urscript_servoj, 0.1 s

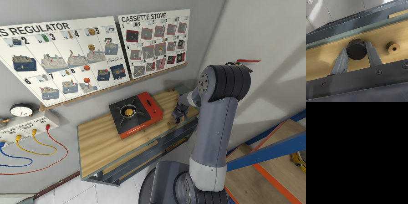R joints -12 41 98 0 41 -31, 464 83 826, 0 0 -100, -67 74 0, 38. Torso joints 473. Base. Camera 18 172 1497, 65 15 -75, 23 -97 0
servoj([-0.2009, 0.7135, 1.7152, 0.0036, 0.7158, -0.5424])
rq_move(167)
set_torso([0.473])
set_base([0.000, 0.000, 0.0000])

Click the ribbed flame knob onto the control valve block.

servoj([-0.2019, 0.6980, 1.7151, 0.0035, 0.7313, -0.5413])
rq_move(193)
